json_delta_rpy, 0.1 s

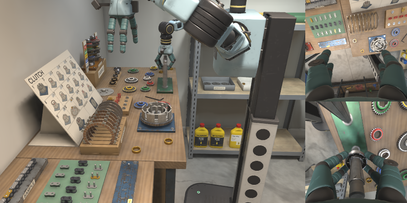R 394 -312 103, 1 -1 -100, 100 -6 1, 34, tips 20 -25 130, 19 26 130, -19 26 130, -19 -26 130. L 404 380 387, 0 0 -100, 0 -100 0, 112, tips 19 66 131, 19 -66 131, -19 -66 131, -19 66 131. Base. Camera 140 1147 561, 20 -89 -42, -98 -22 0

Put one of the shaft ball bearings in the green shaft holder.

{"right": {"grip": 0.36, "thumb": {"thumb_x": -0.4, "thumb_y": -1.0, "thumb_z": 0.0}, "index": {"index_x": 0.0, "index_y": 0.9, "index_z": 0.0}, "middle": {"middle_x": 0.0, "middle_y": 1.3, "middle_z": 0.1}, "ring": {"ring_x": 0.0, "ring_y": -1.0, "ring_z": 0.0}}}
